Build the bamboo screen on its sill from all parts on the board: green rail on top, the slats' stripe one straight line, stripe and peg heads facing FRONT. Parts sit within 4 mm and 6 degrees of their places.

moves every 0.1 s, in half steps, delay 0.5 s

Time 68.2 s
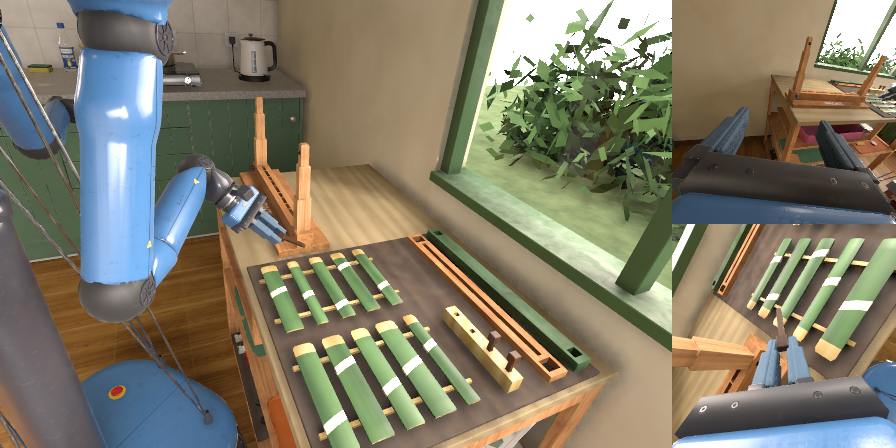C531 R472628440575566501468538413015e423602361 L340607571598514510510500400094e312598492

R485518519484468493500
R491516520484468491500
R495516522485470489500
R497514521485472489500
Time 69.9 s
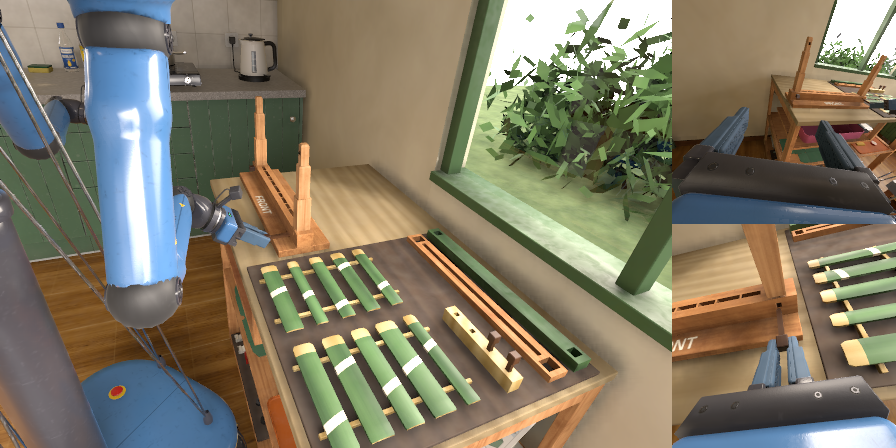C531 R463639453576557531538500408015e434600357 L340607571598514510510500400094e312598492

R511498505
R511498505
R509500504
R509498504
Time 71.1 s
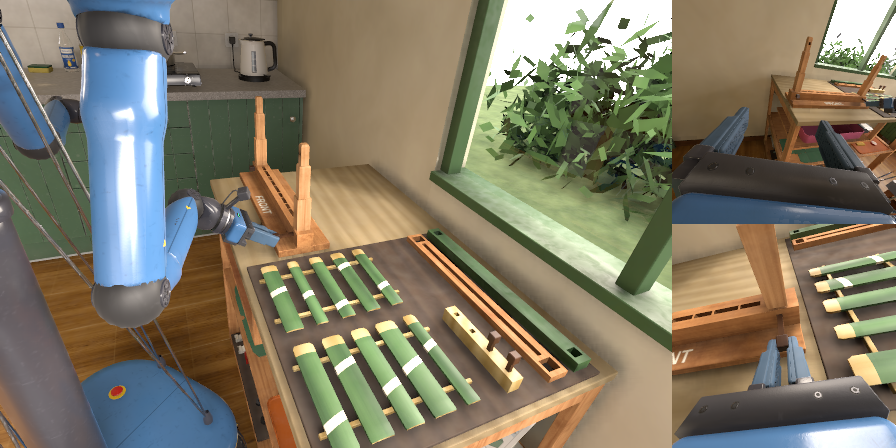C531 R469640455578554531537500407015e429601358 L340607571598514510510500400094e312598492

R509498504
R511500505
R511500505
R509500504
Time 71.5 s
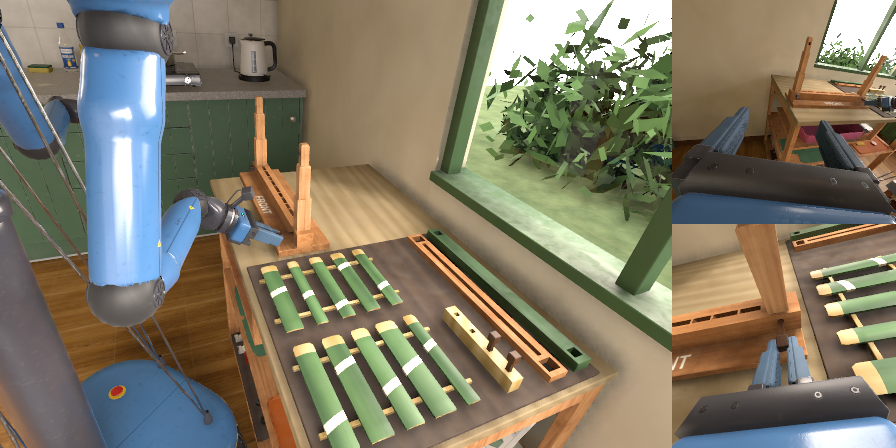C531 R471640456579553532537500407015e426601358 L340607571598514510510500400094e312598492

R511500505
R512500503
R500500500
R497500497
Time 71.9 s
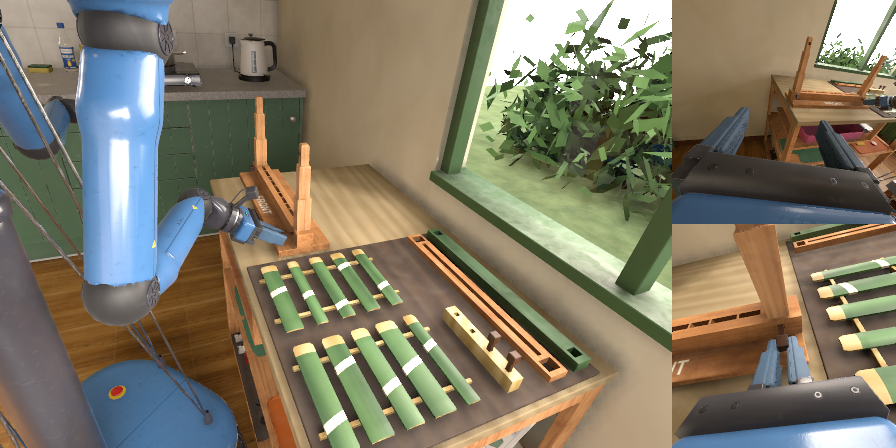C531 R473640457578553532537500407015e424602359 L340607571598514510510500400094e312598492

R499500497
hold
hold
hold
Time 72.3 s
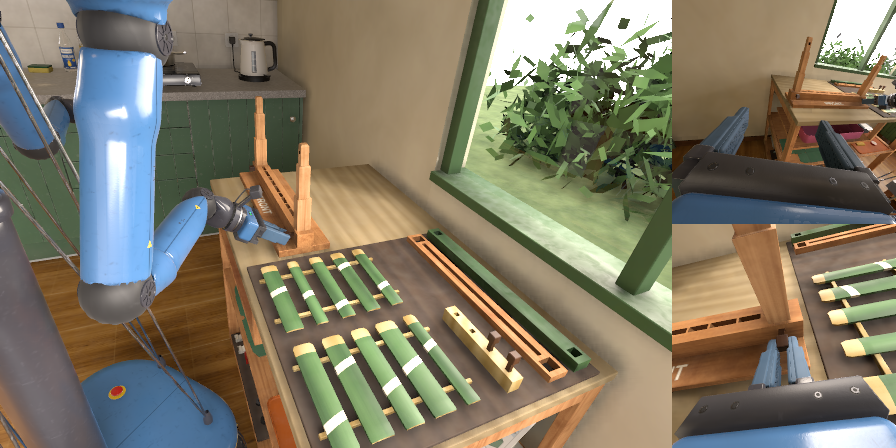C531 R475640458578554532537500407015e422602360 L340607571599514510510500400094e312598492

R495500498
R485500493
R475500488
R465500486
R463500485
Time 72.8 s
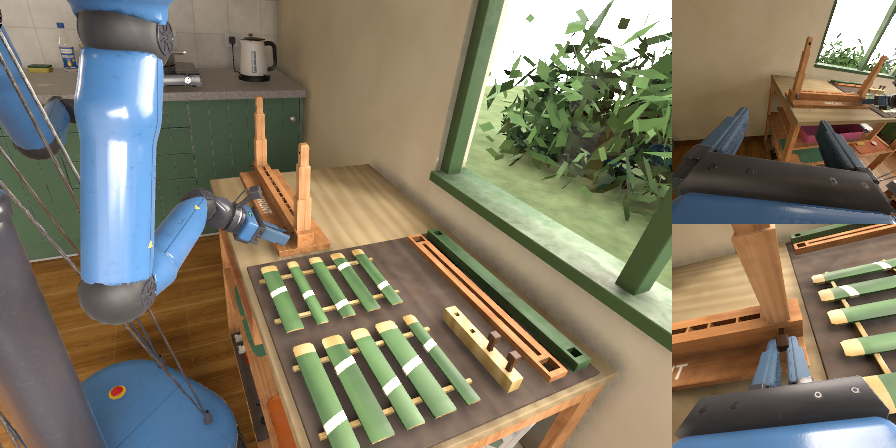C531 R475640458579553532537500407015e423602360 L340607571598514510510500400094e312598492

R465500484
R473500488
R484500493
R493500497
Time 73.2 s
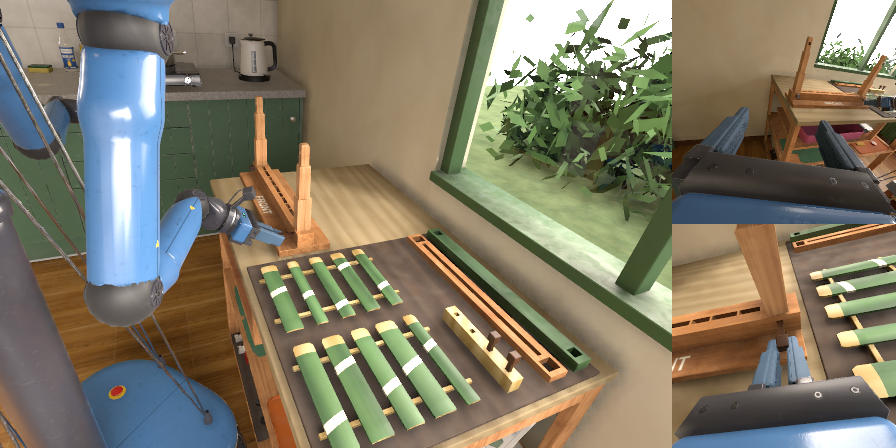C531 R470640456579553532537500407015e426601358 L340607571598514510510500400094e312598492

hold
hold
hold
hold
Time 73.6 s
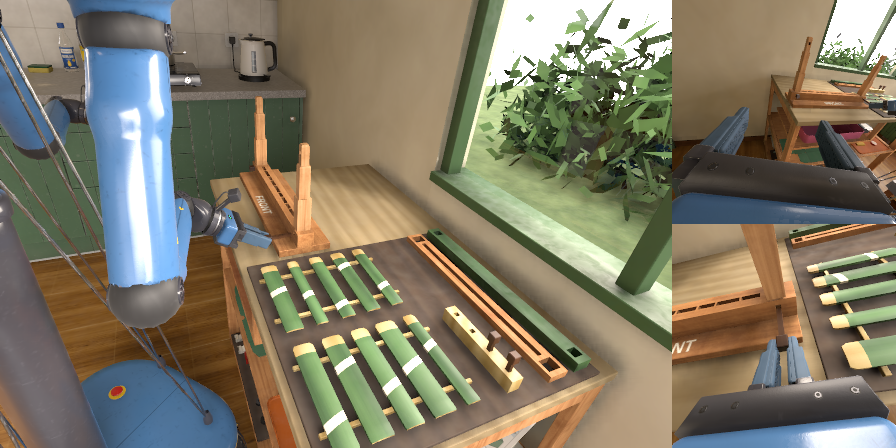C531 R463640453579553532537500407015e435600357 L340607571598514510510500400094e312598492

R499498502
R497500503
hold
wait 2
R504498502
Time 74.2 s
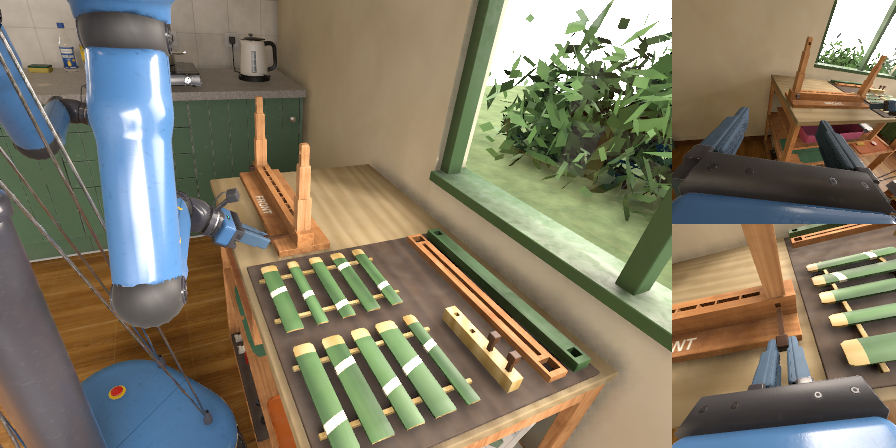C531 R463640453579553531537500407015e436600357 L340607571598514510510500400094e312598492

R508498501501500498500
R510500502
R510500502
R511500505
R511500505
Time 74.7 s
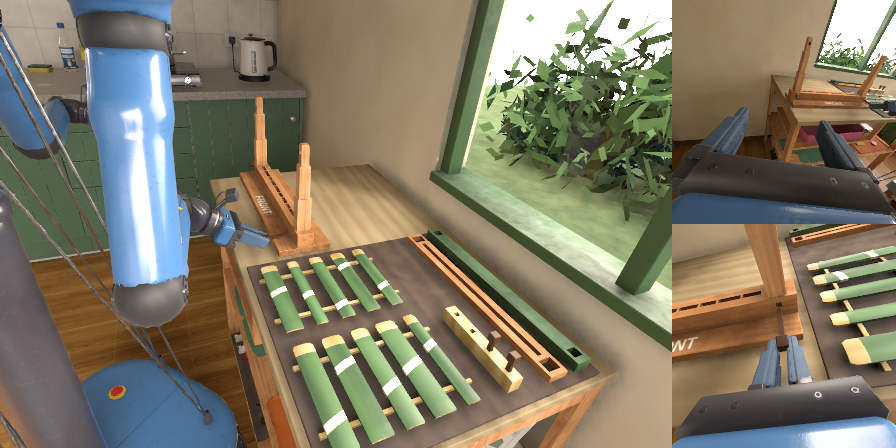C531 R463640453579553532537500407015e436600358 L340607571598514510510500400094e312598492

R510498502
R510498502
R509500504
R511500505501500498500
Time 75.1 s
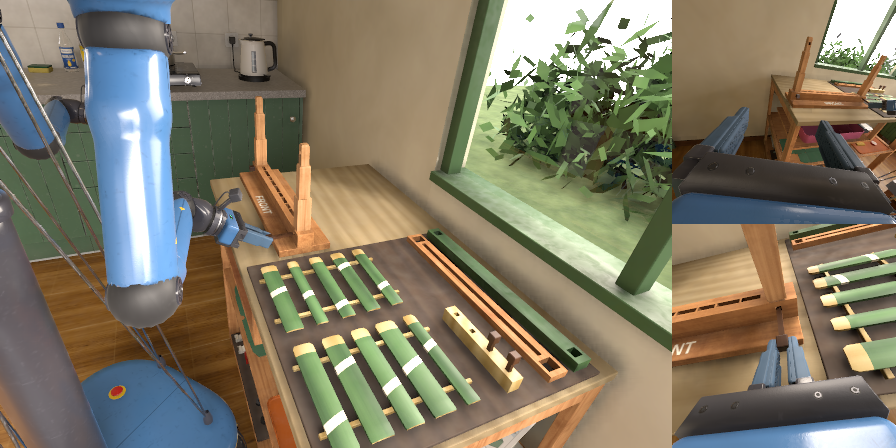C531 R465640454579553532537500407015e434600357 L340607571598514510510500400094e312598492

R511500505
R509500504
R509498504
R509498504
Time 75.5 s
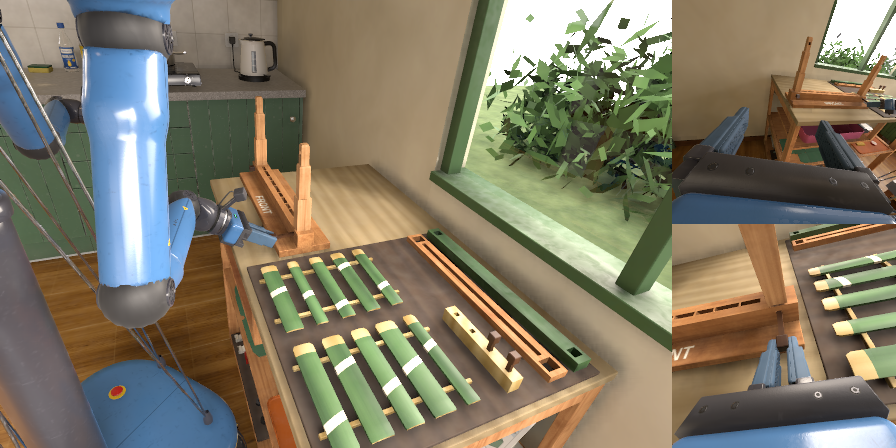C531 R467640455579553532537500407015e431600357 L340607571598514510510500400094e312598492

R512498503
R512500503
R509500504
R509498504
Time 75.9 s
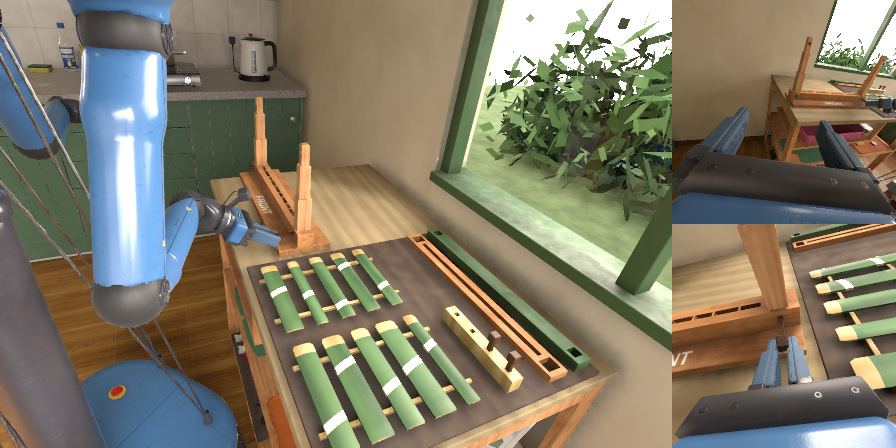C531 R469640456579552532537500407015e429601358 L340607571598514510510500400094e312598492

R511498505
R511498505
R509500504
R509500504
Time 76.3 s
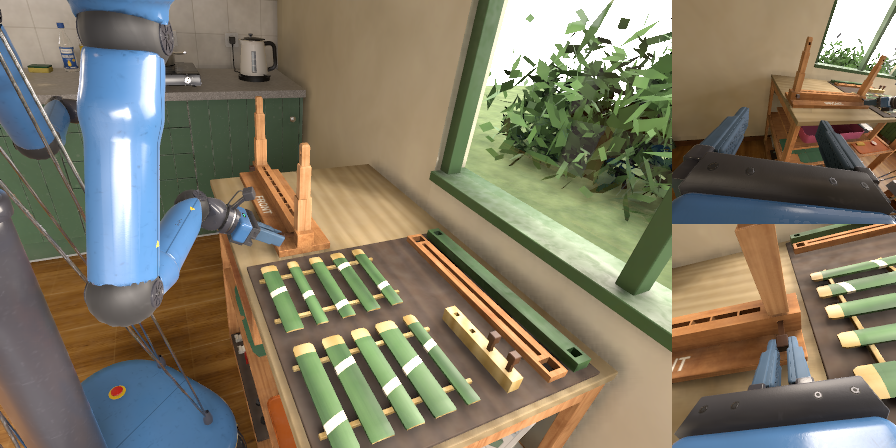C531 R472640457579552532537500407015e426601358 L340607571598514510510500400094e312598492

R512500503
R514500504
R500500500
hold
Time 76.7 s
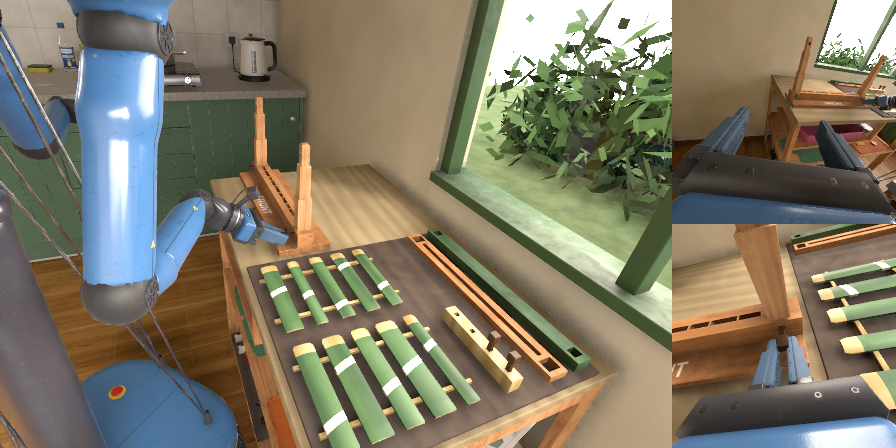C531 R474640458579552532537500407015e424602359 L340607571598514510510500400094e312598492

hold
hold
hold
hold
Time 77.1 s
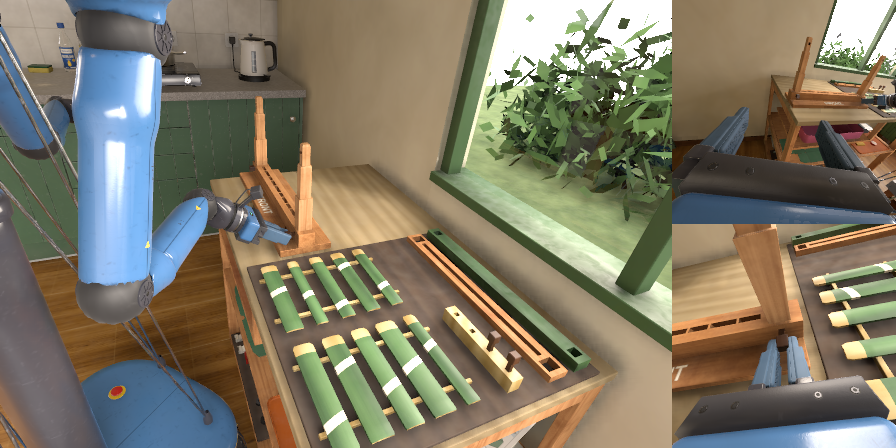C531 R475640458579553532537500407015e422602360 L339607571599514510510500400094e312598492

R495500498
R485500493
R475500488
R465500486499498502500
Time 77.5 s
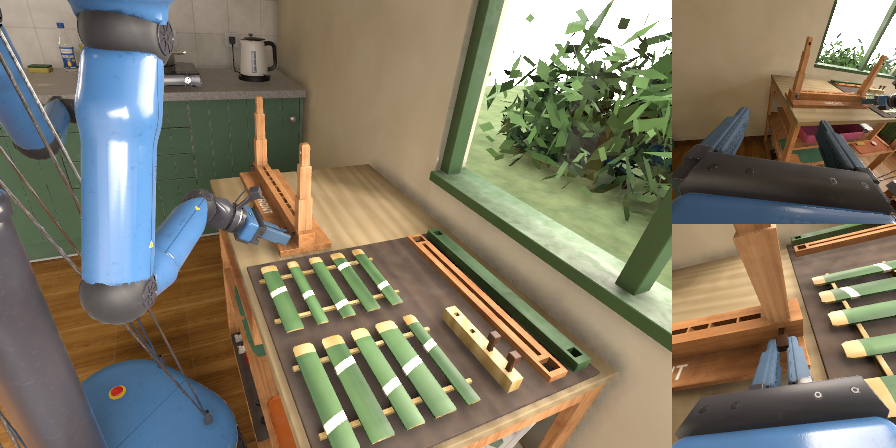C531 R475640458579552532537500407015e423602360 L340607571598514510510500400094e312598492

R461500484
R464500483
R473500488
R484500493500500500500
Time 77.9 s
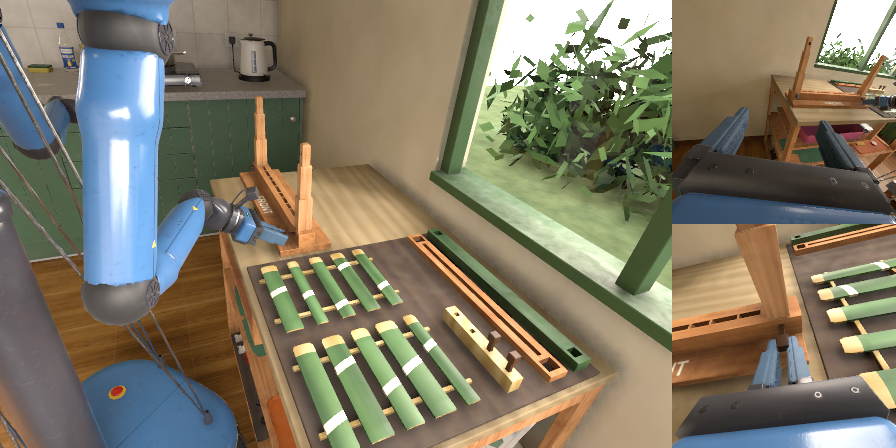C531 R473640457579552532537500407015e424602359 L340607571598514510510500400094e312598492

R493500497
hold
R498500499
hold
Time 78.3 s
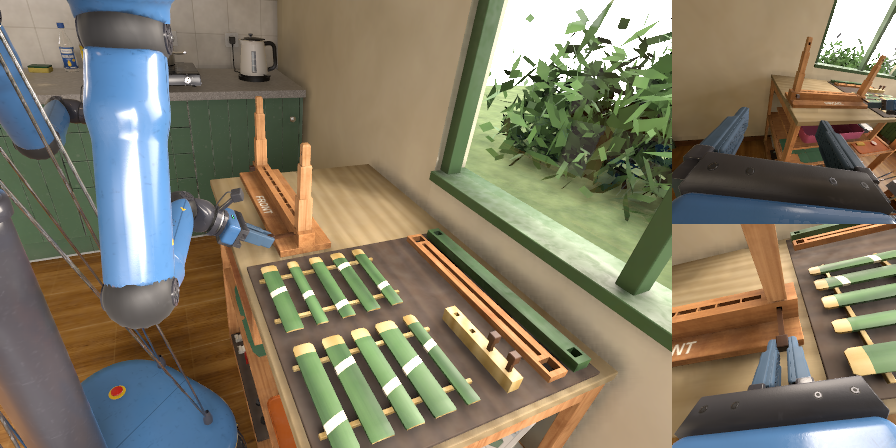C531 R465640454579553533538500408015e433600357 L340607571599514510510500400094e312598492

hold
R502500501
R504500502
R505498502
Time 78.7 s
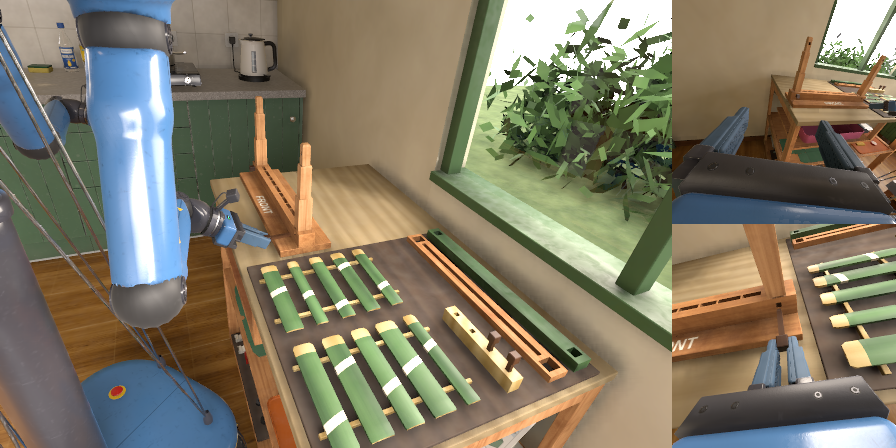C531 R463640453579553532538500408015e436600357 L340607571598514510510500400094e312598492

R509498504
R511500505
R509500504
R510498502
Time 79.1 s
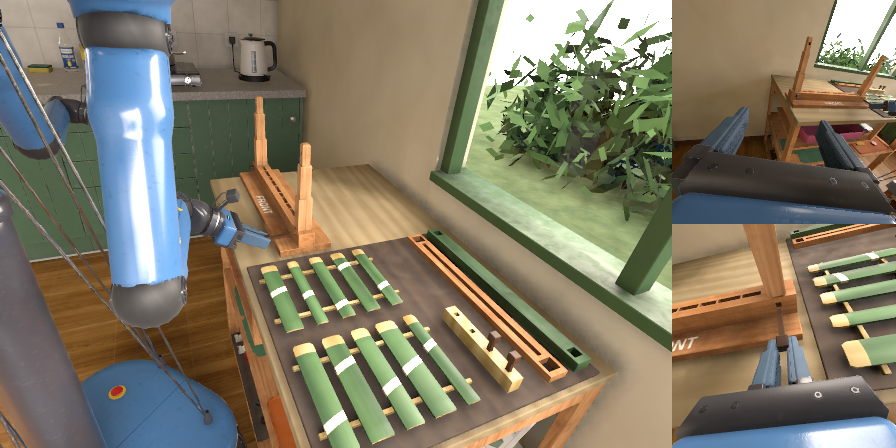C531 R463640453579553532538500408015e436600357 L340607571598514510510500400094e312598492

R509498504
R511500505
R511500505
R509500504
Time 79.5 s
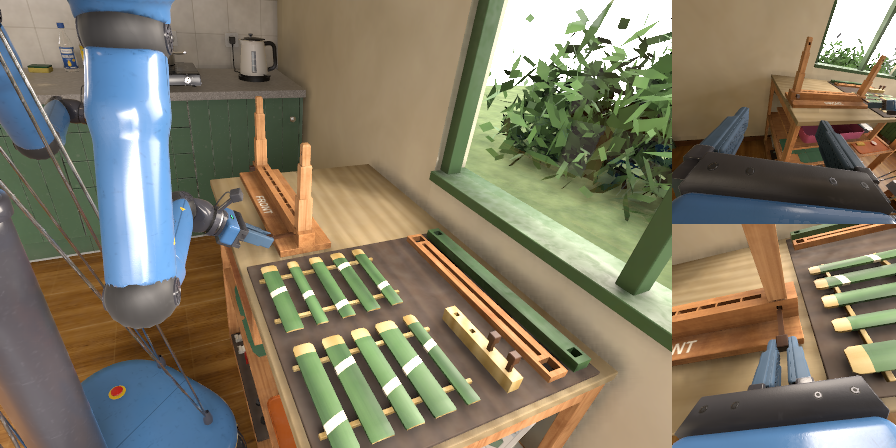C531 R465640454579553532538500408015e433600357 L340607571598514510510500400094e312598492

R509500504
R512500503
R512498503
R509498504
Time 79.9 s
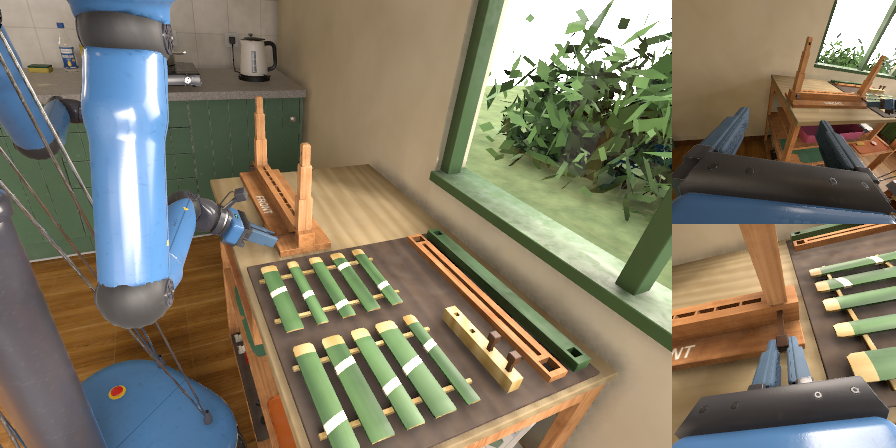C531 R468640455579553532538500408015e431600357 L340607571598514510510500400094e312598492

R509500504
R510500502
R509500504
R511500505
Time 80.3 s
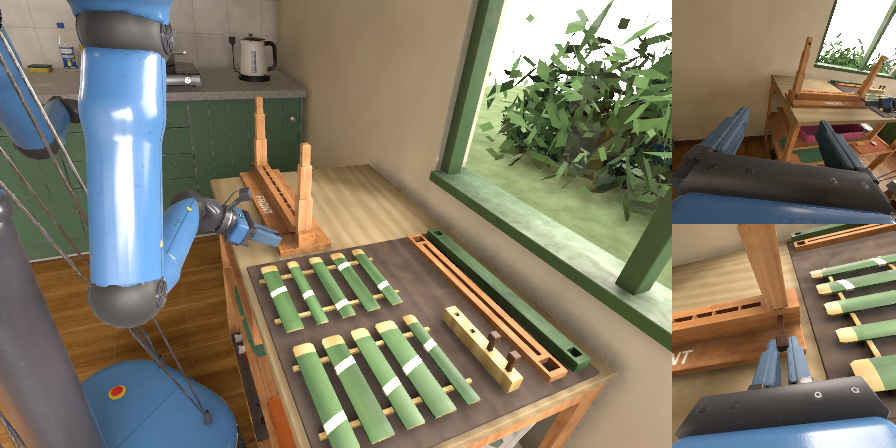C531 R470640456579553532538500408015e428601357 L340607571598514510510500400094e312598492

R512500503
R509500504501500503500
R509500504
R511500505500500500500
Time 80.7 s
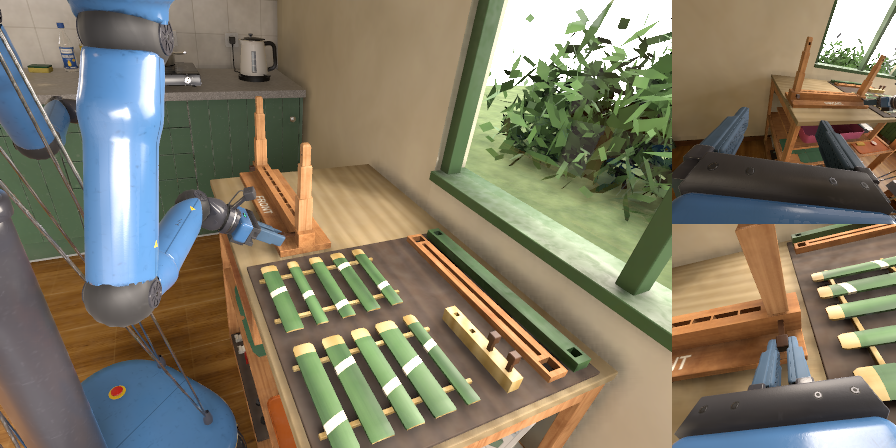C531 R472640457579552533538500408015e426601358 L340607571598514510510500400094e312598492

R511500505
R511500505
R511500505
R498500499
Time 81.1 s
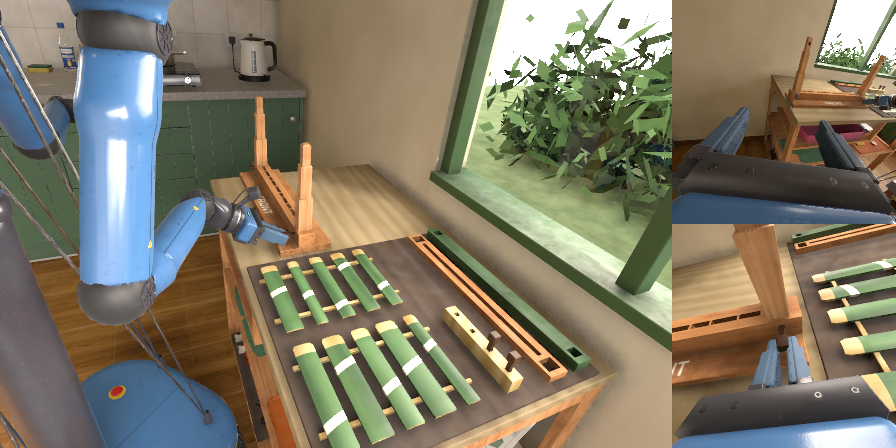C531 R474640458578553533538501408015e423602359 L340607571599514510510500400094e312598492

hold
hold
hold
hold
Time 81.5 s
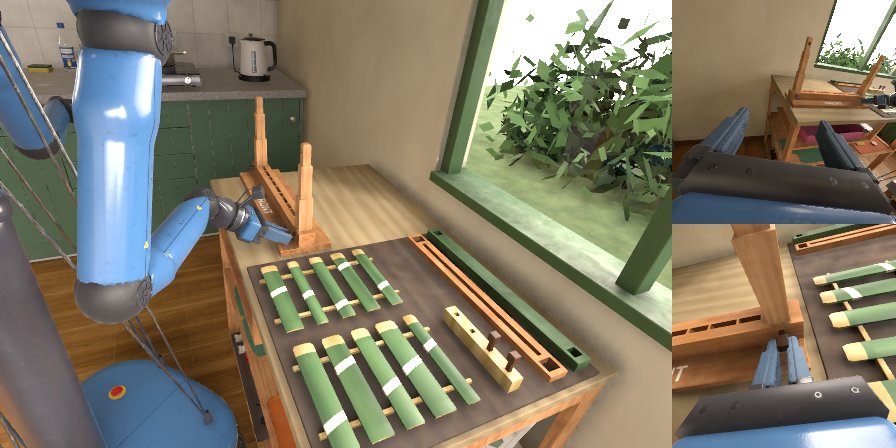C531 R476640459578553532538500408015e421602360 L340607571599514510510500400094e312598492

hold
R493502497
R485502493
R472502489499500502500
R463502485
R460500482
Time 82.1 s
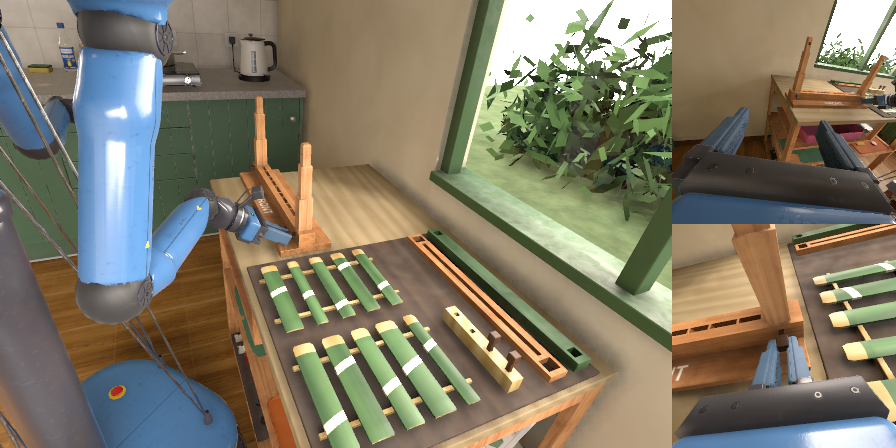C531 R476640458578553533538501408015e422602360 L340607571599514510510500400094e312598492

R462500483
R473500488
R484498493
R491498496
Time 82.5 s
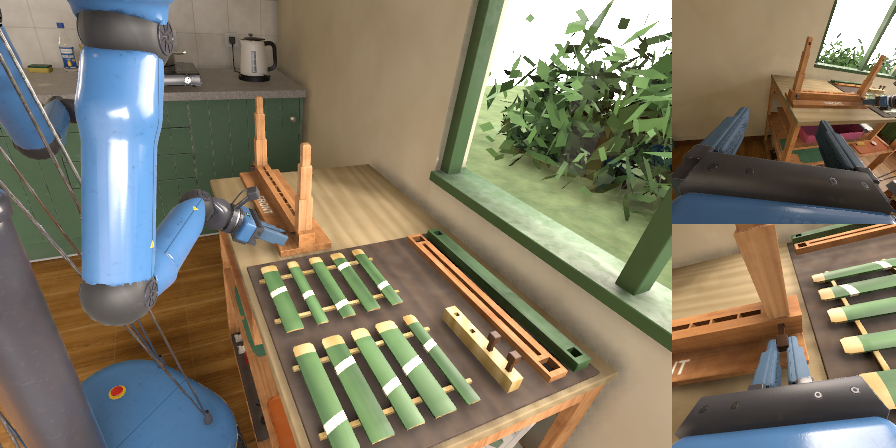C531 R472640457578553532538501407015e425601358 L340607571598514510510500400094e312598492

hold
hold
hold
R502500501499500502500
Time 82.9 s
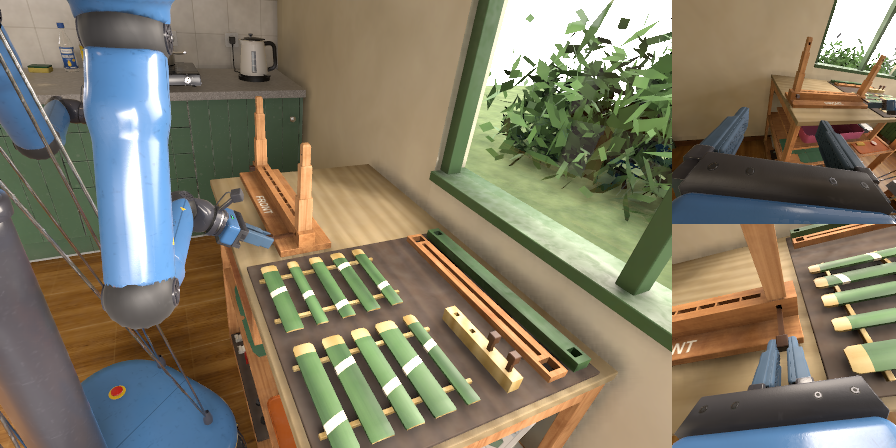C531 R464640454578553533538501408015e434600357 L340607571598514510510500400094e312598492

R504498502498500505500
R505496502498500505500
R507498503
R510500502499498502500
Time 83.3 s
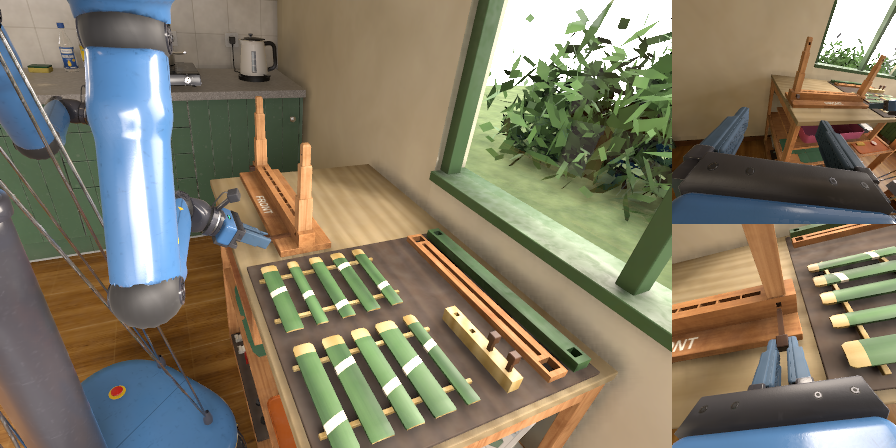C531 R463640453578553532538500407015e435600357 L340607571598514510510500400094e312598492

R510500502
R509500504
R509500504
R509500504
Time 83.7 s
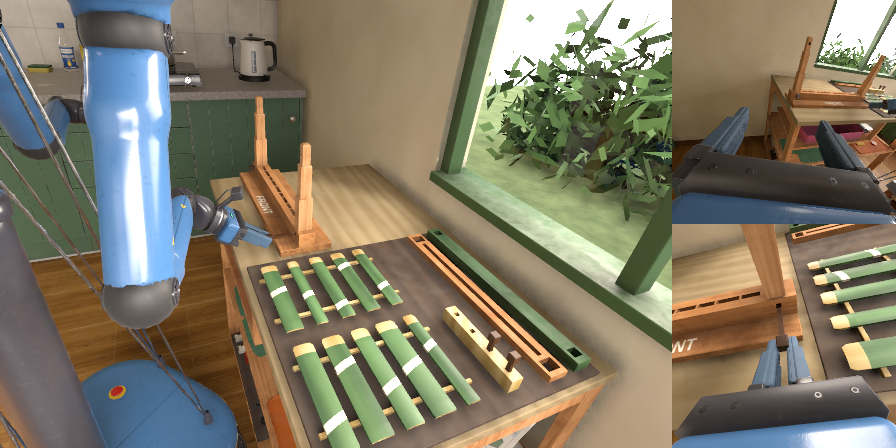C531 R464639454576556531538500407015e433600356 L340607571598514510510500400094e312598492

R511498505
R511500505
R511500505
R509500504
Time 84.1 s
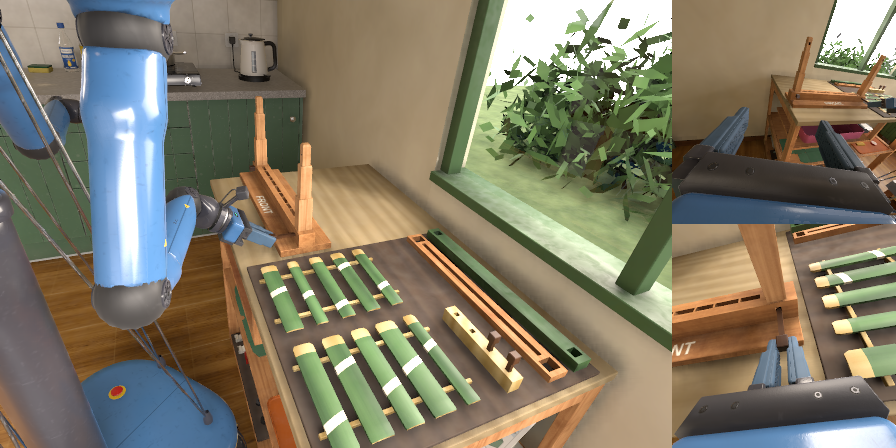C531 R466640454576557532539500408015e430600356 L340607571598514510510500400094e312598492

R510500502
R510500502
R511500505
R511500505
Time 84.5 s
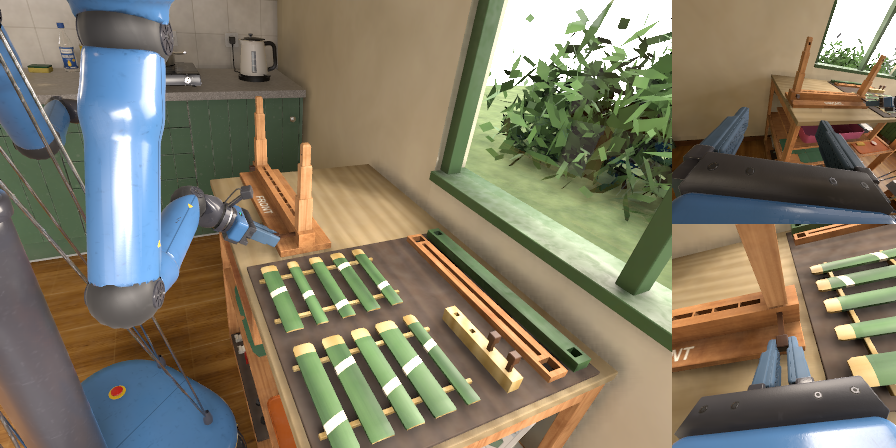C531 R469640455576557532539500408015e427600357 L340607571598514510510500400094e312598492

R510500502
R509500504
R511500505
R511498505
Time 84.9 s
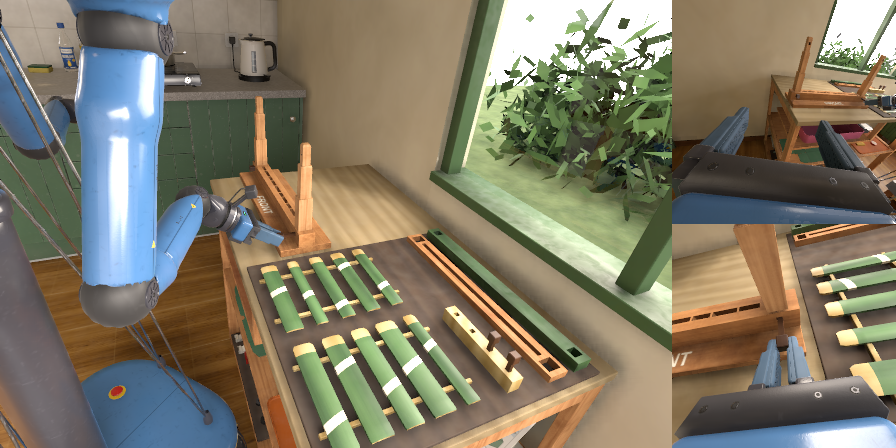C531 R471640456576557532539500408015e425601358 L340607571598514510510500400094e312598492

R511500505
R511500505
R509500504
R510500502
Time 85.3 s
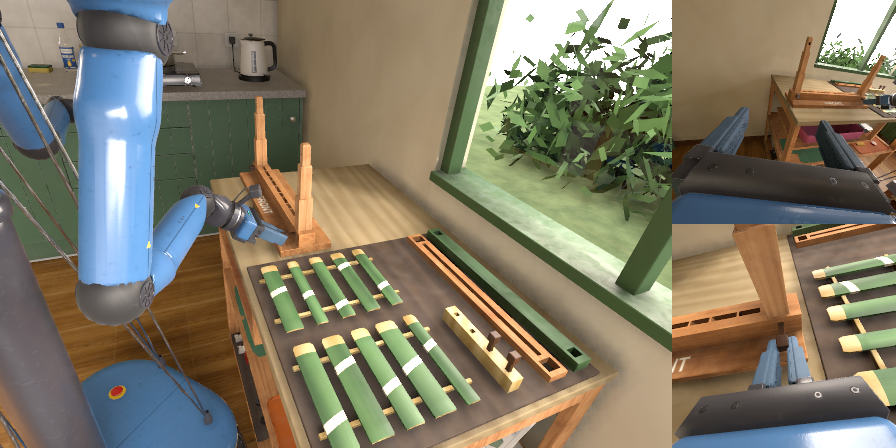C531 R473640457576557532539500408015e423601359 L340607571598514510510500400094e312598492

R510500502
R510500502
R507500503
hold
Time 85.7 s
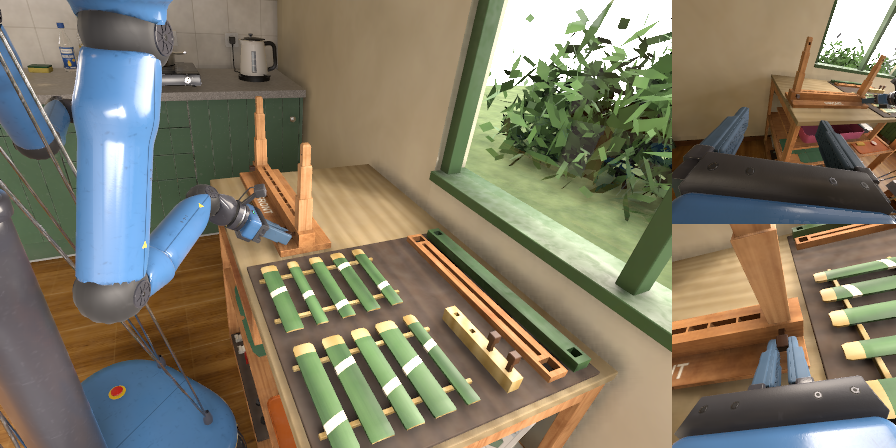C531 R476640458576557532539500408015e421602360 L340607571598514510510500400094e312598492

hold
R500500500500500500513
hold
hold
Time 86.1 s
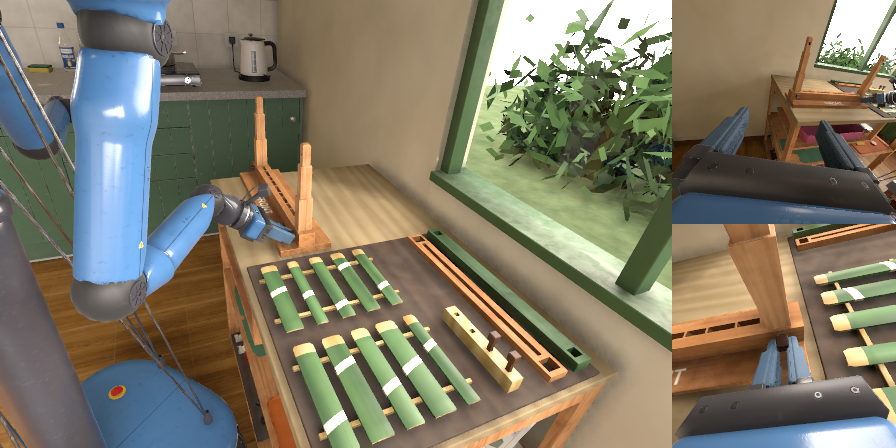C531 R478640459576557532539500408015e419602361 L340607571598514510510500400094e312598492

hold
hold
hold
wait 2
R495496498
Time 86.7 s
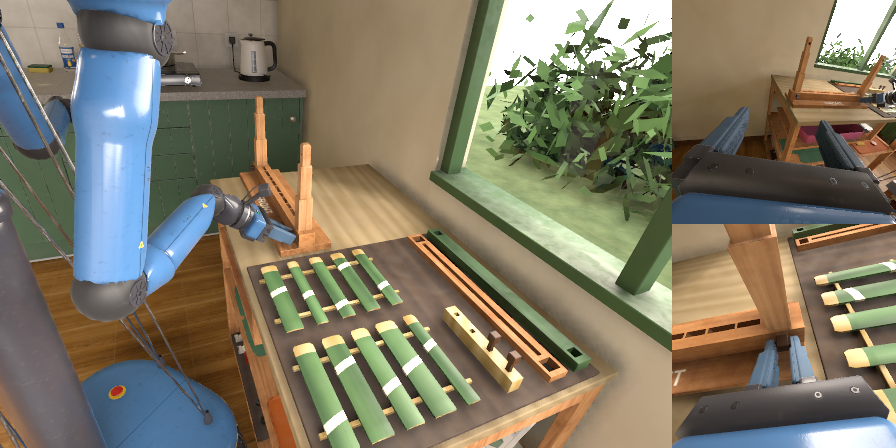C531 R478640459576557532539500408027e419603362 L340607571598514510510500400094e312598492

R489490495500502500500
R479482493502504501500
R473470492504506502500
R471454496508514501500
R472440505514520502500
R474428514519524502500
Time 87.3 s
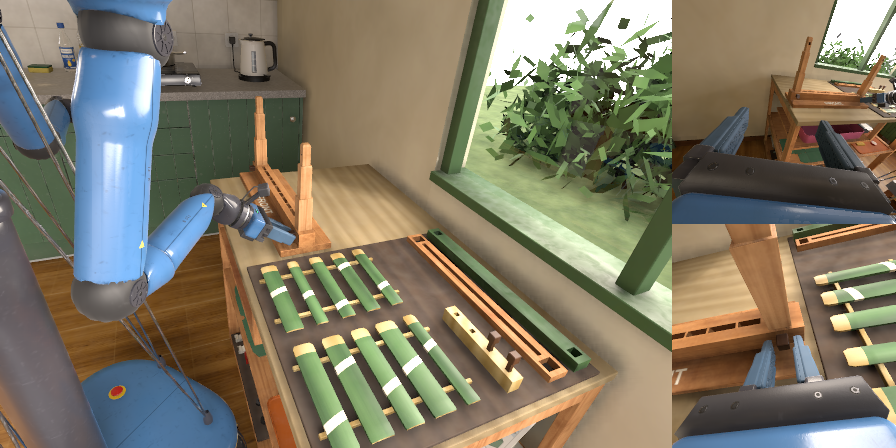C531 R477639459576557532538500408028e419602362 L340607571598514510510500400094e312598492

R477420520522526501500
R481418527525528498500
R483418532528526497500
R491420535527524499500
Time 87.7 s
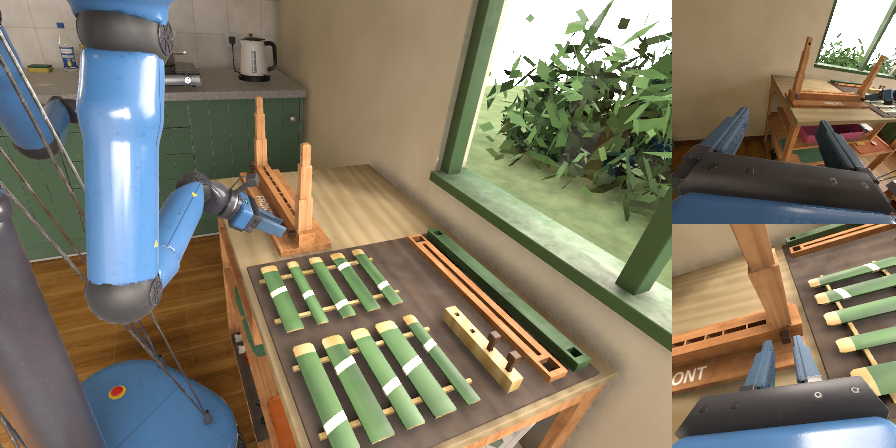C531 R471631458578556528531505405028e425602361 L340607571599514510510500400094e312598492

R498422534527524499500
R507424534529524500500
R517426536528524502500
R529430533527524504500
